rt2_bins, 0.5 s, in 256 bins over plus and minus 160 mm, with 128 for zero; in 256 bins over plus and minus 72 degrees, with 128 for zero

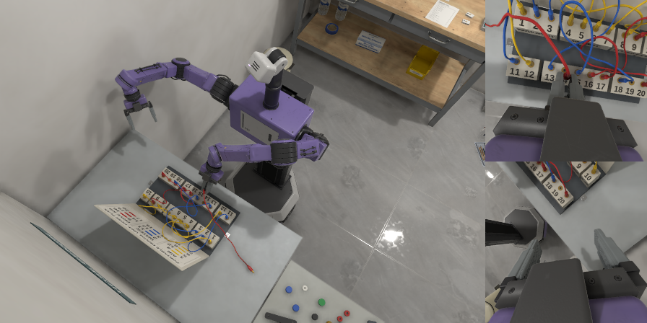R 391 -459 1117, 25 44 -86, 88 -48 1, 94. L 449 -59 1006, 53 3 -85, 5 -100 0, 11. Base. Camera 829 405 2477, -36 -25 -90, -59 81 1

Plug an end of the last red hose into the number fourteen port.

0 128 128 128 128 128 128 0 137 129 101 128 127 128 255 128 128 128
